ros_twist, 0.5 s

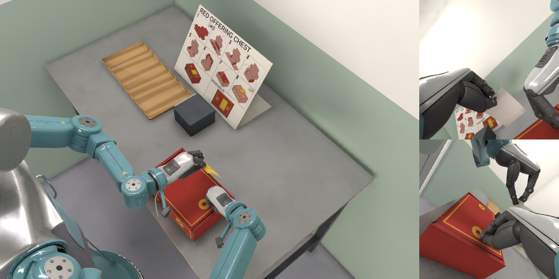R 515 -197 97, 5 34 -94, 13 93 34, 0, tips 15 47 122, 24 48 125, 4 49 124. L 535 -119 210, 71 1 -71, -71 0 -71, 0, tips 15 -40 124, 22 -51 125, 4 -51 125. Base. Camera 199 -578 1173, 36 44 -83, 77 -64 -1

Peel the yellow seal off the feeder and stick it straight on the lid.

right_twist: {linear: {x: 0.000, y: 0.000, z: 0.000}, angular: {x: 0.00, y: 0.00, z: 0.00}}
right_gripper: {position: 0.000}
right_thumb: {thumb_x: 0.000, thumb_y: 0.000, thumb_z: 0.000}
right_index: {index_x: 0.000, index_y: 0.000, index_z: 0.000}
right_middle: {middle_x: 0.000, middle_y: 0.000, middle_z: 0.000}
left_twist: {linear: {x: -0.036, y: 0.002, z: -0.015}, angular: {x: 0.00, y: 0.00, z: 0.00}}
left_gripper: {position: 0.000}
left_thumb: {thumb_x: 0.000, thumb_y: 0.000, thumb_z: 0.000}
left_index: {index_x: 0.000, index_y: 0.000, index_z: 0.000}
left_middle: {middle_x: 0.000, middle_y: 0.000, middle_z: 0.000}
cmd_vel: {linear: {x: 0.000, y: 0.000}, angular: {z: 0.000}}
